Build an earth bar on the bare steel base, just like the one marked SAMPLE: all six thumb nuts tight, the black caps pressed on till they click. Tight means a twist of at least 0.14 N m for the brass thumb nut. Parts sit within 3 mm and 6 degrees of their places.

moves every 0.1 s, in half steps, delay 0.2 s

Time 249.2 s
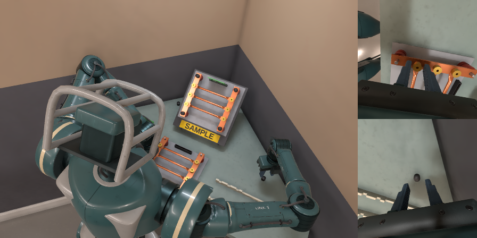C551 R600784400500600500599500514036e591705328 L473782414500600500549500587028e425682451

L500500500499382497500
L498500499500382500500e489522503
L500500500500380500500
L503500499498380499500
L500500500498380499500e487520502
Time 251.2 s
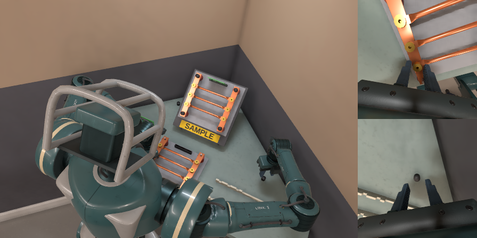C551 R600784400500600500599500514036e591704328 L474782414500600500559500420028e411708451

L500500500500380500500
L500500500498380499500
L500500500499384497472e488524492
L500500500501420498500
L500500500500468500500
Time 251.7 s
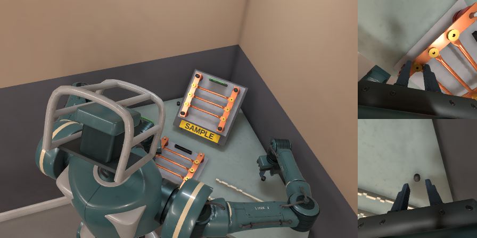C551 R600784400500600500599500514036e591705328 L474782414500600500599500517028e408716449

hold
L501500498500502500500
L501500498500540500500
L501502498500586500500
L501502498502612501500e512472508
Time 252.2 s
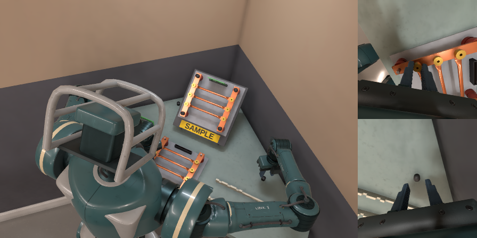C551 R600784400500600500599500514036e591705328 L473782414500600500586500550018e407718449

L500502500502618501500
L500502500499618502500
L500502500499618502500e510472508
L500502500502618501500
L500502500502618501500
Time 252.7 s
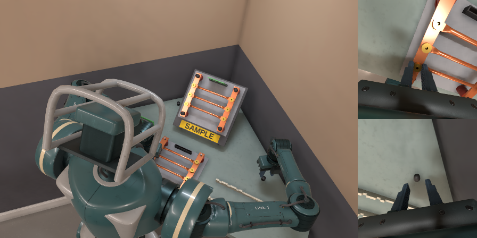C551 R600784400500600500599500514036e591704328 L474782414500600500591500458018e409712451

L500502500502618501500
L498502499502616501500e513470504
L500502500502616501500
L500502500501618503500
L499502502502618501500
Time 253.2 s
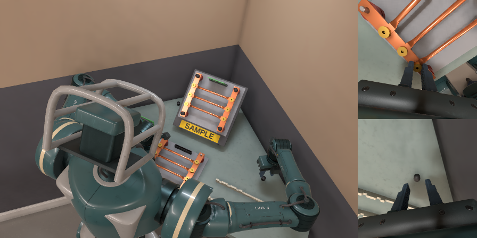C551 R600784400500600500599500514036e591705328 L474782414501600500505500400018e412704452

L499502502502618501500e512476502
L499502502502616501500
L499502502502616501500
L499502502502618501500e516474501
L501502503502618501500
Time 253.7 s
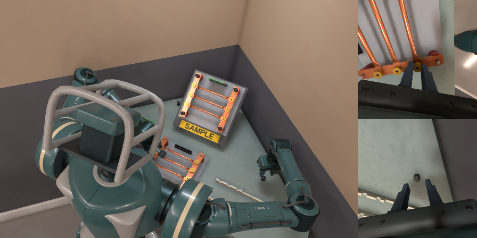C551 R600784400500600500599500514036e591705328 L474782414500600499414500450018e415698453

L501502503503618499500
L501502503503618499500e518474497
L501502503503618499500
L501502503502618501500
L501502503502618501500
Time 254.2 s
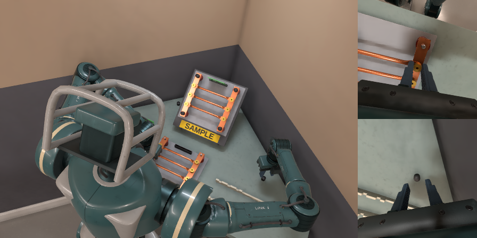C551 R599784400500600500599500514036e591704328 L473782414500600499415500553018e419691452

L502502501502618501500
L502500501502618501500e518474495
L502500501500614500500
L502500501500578500500
L502500501501532498500
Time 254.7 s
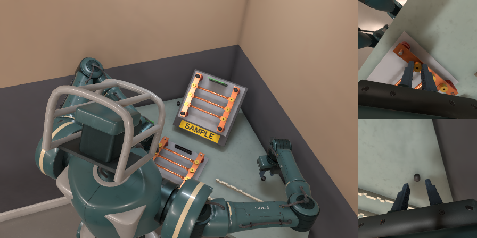C551 R599784400500600500599500514036e591705328 L473782414500600500508500600018e423685451

hold
hold
L502500501500500500515
L502500501500500500510
hold
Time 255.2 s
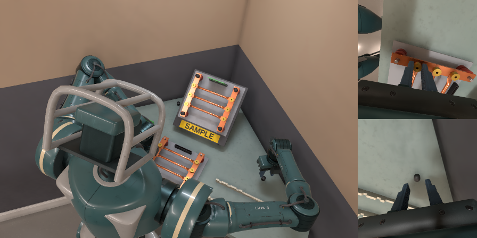C551 R599784400500600500599500514036e591705328 L473782414500600500542500591018e424683451

hold
L500500500500482500500
L500500500500436500500
L500502500500398500500e492514504
L501502498500382500500
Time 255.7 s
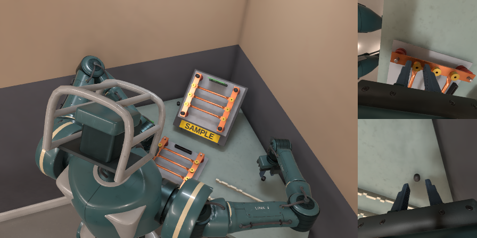C551 R600784400500600500599500514036e591705328 L474782414500600500538500593028e424683451

L500500500500382500500
L500500500499380497500
L500500500499380497500
L500500500500382500500e487524502
L500500500500380500500
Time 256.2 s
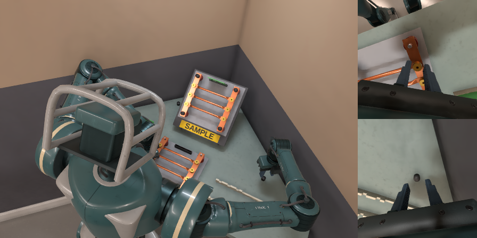C551 R600784400500600500599500514036e591704329 L474782414500600500440500580028e421689452

L500498500500380500500
L500498500498380499500e487520500
L500502500498380499500
L500502500500380500500
L500500500500380500500
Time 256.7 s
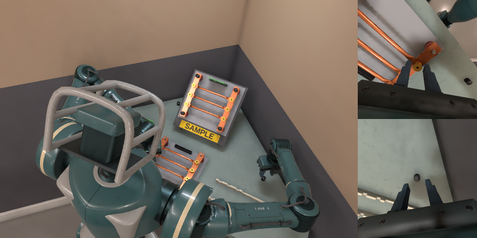C551 R599784400500600500599500514036e591705328 L474782414500600500402500482028e417695453

L500500500498382499500e488522498
L500500500498382499500
L500500500500380500500
L500502500500380500500
L500500500500380500500e490524497
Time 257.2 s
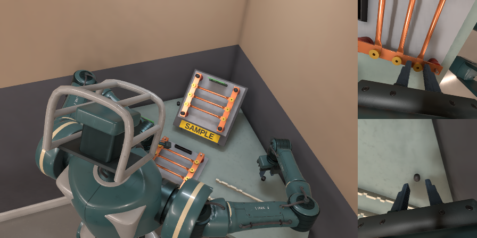C551 R600784400500600500599500514036e591704328 L474782414500600500472500404028e413702452

L498500499500380500500
L500500500501380498500
L500500500501382498500e489526494
L500500500498382499500
L500502500498380499500e489524494
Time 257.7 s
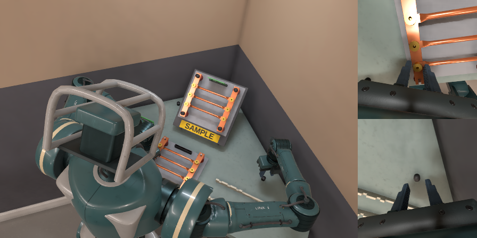C551 R600784400500600500599500514036e591705328 L474782414500600500574500433028e410710451

L500502500500380500500
L500500500500382500500
L500500500501400498472e492522493
L500500500501444498500
hold
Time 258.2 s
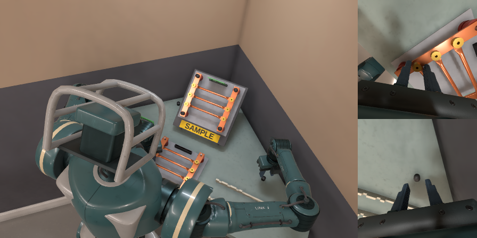C551 R600784400500600500599500514036e591705328 L474782414500600500594500535028e408717449

hold
L500500500500518500500
L500500500500564500500
L500500500500602500500e508474507
L500500500500618500500
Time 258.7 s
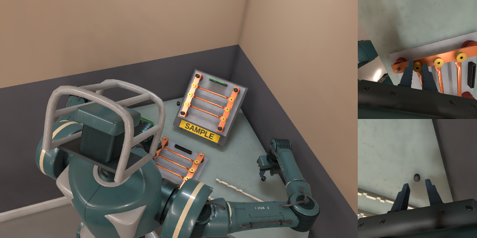C551 R600784400500600500599500514036e591705328 L474782414500600500585500553019e407718449

L500500500502620501500
L500500500502620501500e515470507
L500500500501620503500
L500500500501618503500
L500500500502618501500
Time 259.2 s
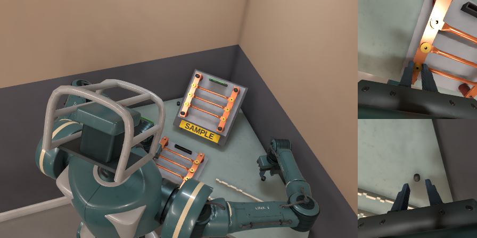C551 R600784400500600500599500514036e591705328 L474782414501600500589500454019e410711451

L500500500500618500500e509472505
L500500500502620501500
L500500500502620501500
L500500500502620501500e516468503
L500500500502620501500
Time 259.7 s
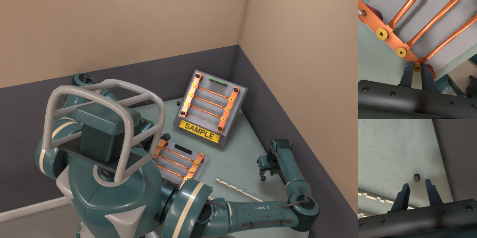C551 R600784400500600500599500514036e591705328 L474782414501600500499500400019e412704452

L500500500502620501500
L499500502502620501500
L499500502502618501500
L499500502502618501500
L500500500502620501500e517472499
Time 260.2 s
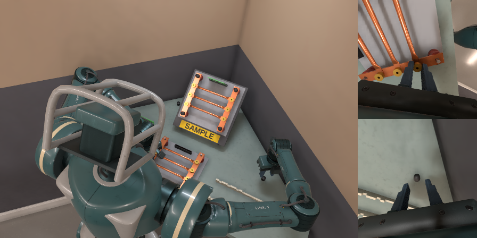C551 R600784400500600500599500514036e591704328 L474782414501600499410500456018e416697453

L502500501502622501500
L502500501502620501500
L502500501503620499500e518470497
L502500501503620499500
L502500501502620501500
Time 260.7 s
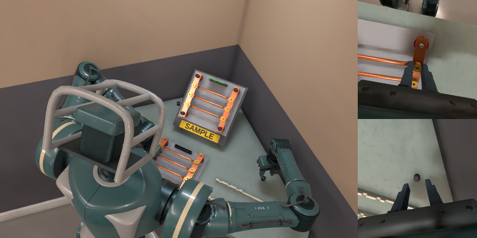C551 R599784400500600500599500514036e591705328 L473782414500600499420500560018e420691452

L502500501502618501500
L502500501500618500500
L502500501500602500500
L502500501502556501500
hold
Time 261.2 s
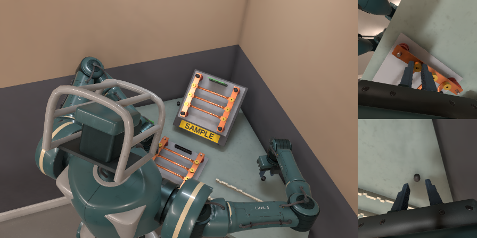C551 R599784400500600500599500514036e591704328 L473782414500600500519500598018e424684451

L502500501500502500500
hold
hold
L502500501501498498514
L502500501501498498510
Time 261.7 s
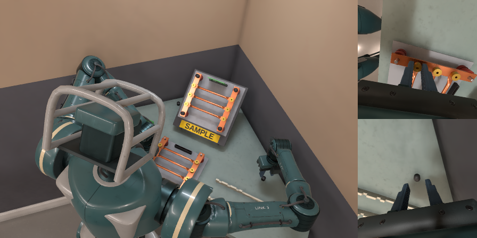C551 R599784400500600500599500514036e591704328 L473782414500600500543500590018e425683451

hold
hold
L498500499500482500500
L498500499500436500500
L500500500498398499500e489518503
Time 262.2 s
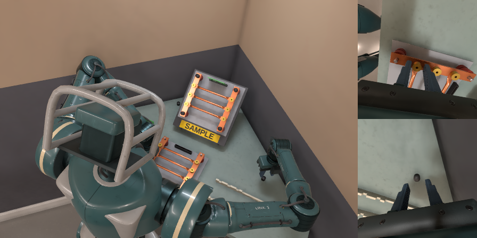C551 R600784400500600500599500514036e591704328 L474782414500600500541500591028e425683451

L500500500498382499500
L500500500498382499500
L501500498498380499500
L500500500500380500500e489522503
L500500500500382500500
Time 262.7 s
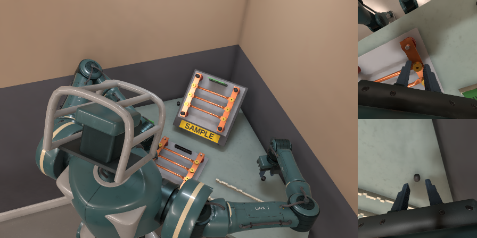C551 R600784400500600500599500514036e591705328 L473782414500600500449501586028e421688452

L500500500498380499500
L500500500498380499500e487522502
L500500500500380500500
L500500500500380500500
L500500500500382500500
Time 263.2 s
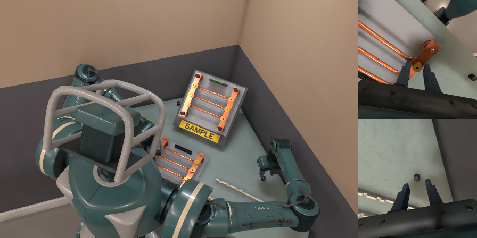C551 R600784400500600500599500514036e591705328 L474782414500600500400500493028e417694452

L500500500498382499500e490520499
L500500500498382499500
L500500500500380500500
L500500500500380500500
L500500500500380500500e490526497
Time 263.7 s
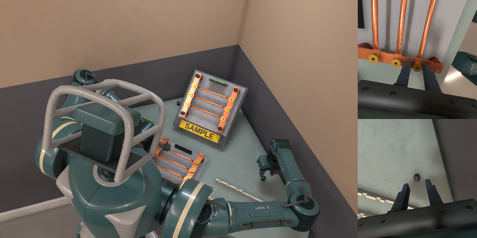C551 R600784400500600500599500514036e591705328 L474782414500600500462500408028e414701452

L500500500498380499500
L500502500499382497500
L500502500500382500500e489526496
L498500499500382500500
L500500500500380500500e491522495
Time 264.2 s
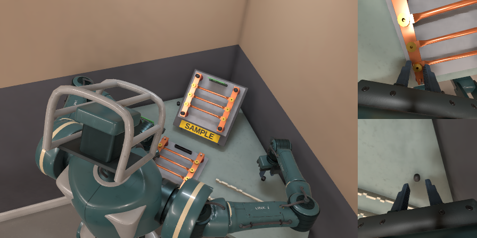C551 R600784400500600500599500514036e591704328 L474782414501600500565500424028e411709451

L500500500498380499500
L500500500498380499500
L500500500500382500500e492526493
L500500500500400500472
L500500500501444498500
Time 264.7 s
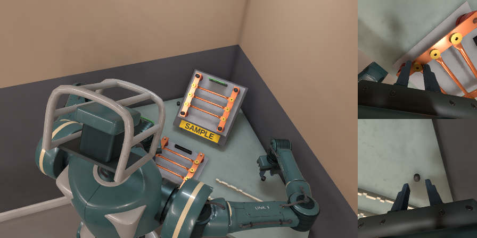C551 R600784400500600500599500514036e591704328 L473782414500600500597500525028e408716449

hold
hold
hold
hold
hold
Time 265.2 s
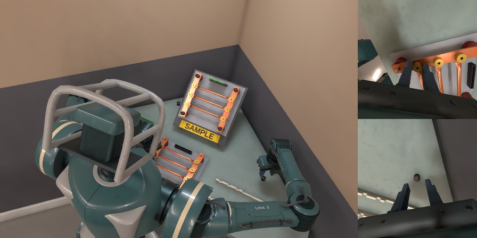C551 R600784400500600500599500514036e591704328 L473782414500600500582500557020e407719448

hold
L500500500499518502500
L500500500499564502500
L500500500502602501500e510472509
L500500500502618501500
L500500500500618500500
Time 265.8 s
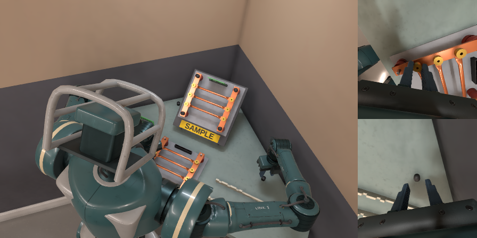C551 R600784400500600500599500514036e591704328 L473782414500600500592500539019e408717449

L500500500500620500500e508472507
L500500500502620501500
L500500500502618501500
L500500500501620503500e513472506
L500500500501620503500
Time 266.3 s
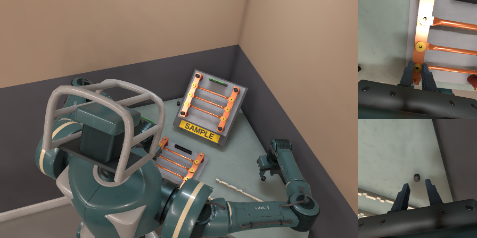C551 R600784400500600500599500514036e591705328 L474782414501600500577500436019e410710451

L500500500502620501500
L500500500502620501500e513470504
L500500500502620501500
L499500502502620501500
L499500502502618501500e515474501
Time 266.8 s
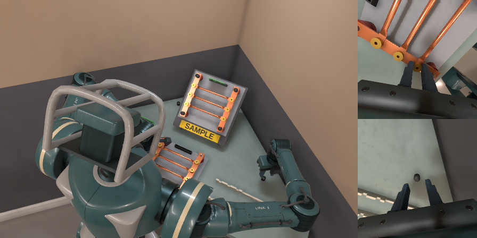C551 R599784400500600500599500514036e591705328 L474782414501600500477500403019e413703452

L499500502502618501500
L500500500502618501500
L500500500502620501500e517470499
L502500501502620501500
L502500501500618500500
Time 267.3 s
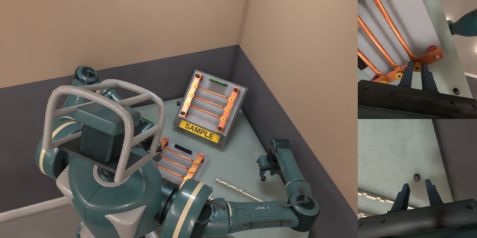C551 R600784400500600500599500514036e591704328 L473782414500600500403500476019e417696452

L502500501500620500500
L502500501500620500500
L502500501502618501500e518472497
L502500501502618501500
L502500501502620501500
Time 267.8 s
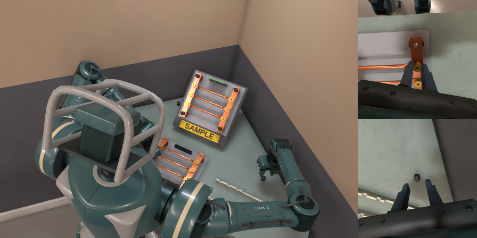C551 R599784400500600500599500514036e591705328 L473782414500600499436500577018e420689452

L502500501500620500500
L502500501500602500500
L502500501500556500500
hold
hold
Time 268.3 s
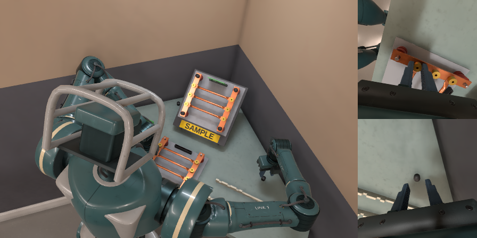C551 R599784400500600500599500514036e591704328 L473782414500600500536500593018e425683451

L502500501501500498514
L502500501501500498510
L500500500500498500500
hold
L500500500500496500500
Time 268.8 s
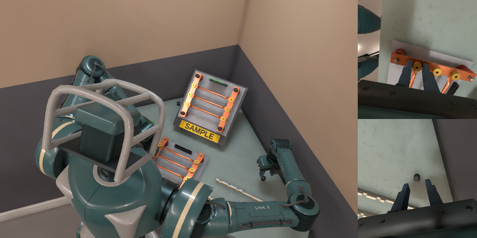C551 R600784400500600500599500514036e591704328 L474782414500600500543500590028e425683451

L500500500500460500500e500500500
L500500500500414500500
L500500500500388500500
L500502500498382499500
L500500500498380499500
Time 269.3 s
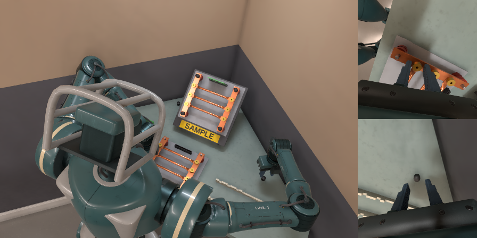C551 R600784400500600500599500514036e591704328 L474782414500600500513500599028e424684451

L500500500500380500500
L498500499500380500500e487522502
L500500500500382500500
L500500500498382499500
L500500500499382497500e487522502
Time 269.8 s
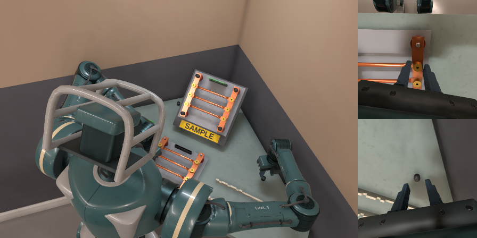C551 R600784400500600500599500514036e591705328 L473782414500600500417500556028e420691452

L500502500500380500500
L500500500500380500500
L500500500500380500500
L500500500498380499500e488524498
L500502500498380499500
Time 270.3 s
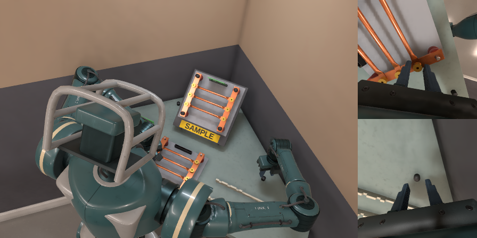C551 R600784400500600500599500514036e591705328 L474782414500600500413500451028e416698452

L500500500500382500500
L500500500500380500500e492522498
L500500500498380499500
L500500500498382499500
L500500500500380500500
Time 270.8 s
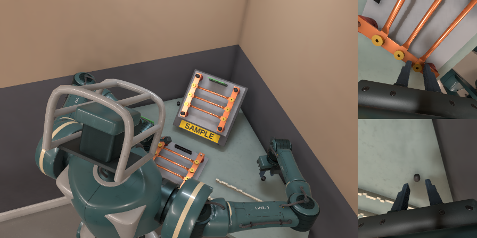C551 R600784400500600500599500514036e591704328 L474782414500600500505500400028e413704452

L500500500500380500500e491526495
L498502499500380500500
L498500499501382498500
L500500500501380498500e490526492
L500500500498380499500
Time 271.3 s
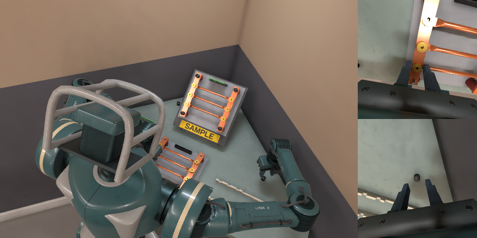C551 R600784400500600500599500514036e591705328 L474782414500600500592500460028e410712451

L500500500498384499472
L501502498500420500500e495516496
L500500500500468500500
L500500500500494500500
L500500500500504500500
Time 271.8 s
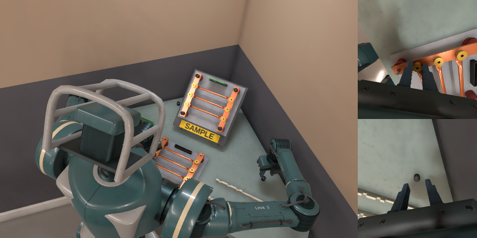C551 R600784400500600500599500514036e591705328 L473782414500600500583500555019e407719449

L500500500500538500500
L500500500500584500500
L500500500502608501500
L500500500502612501500e512472508
L500500500500614500500
